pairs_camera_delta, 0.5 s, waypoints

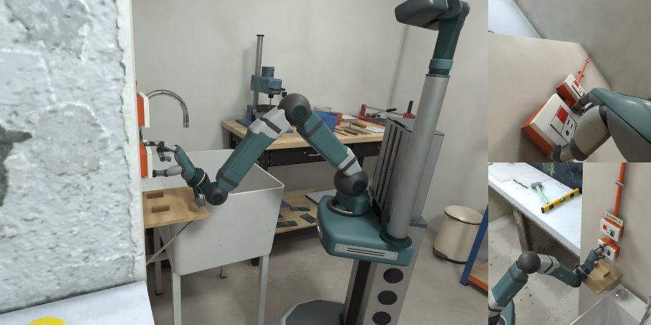R -271 -12 858, -96 -4 -26, 12 -95 -29, 47, tips 14 4 124, 14 87 125, 7 44 63. Base. Camera 437, 6 -94 -33

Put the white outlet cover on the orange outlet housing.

position x=+0 y=+0 z=+0 grip=+5 thumb thumb_x=+0 thumb_y=-5 thumb_z=+0 index index_x=+0 index_y=+5 index_z=+0 middle middle_x=+0 middle_y=+0 middle_z=+0 | base forward=+0 left=+0 turn_left=+0.0
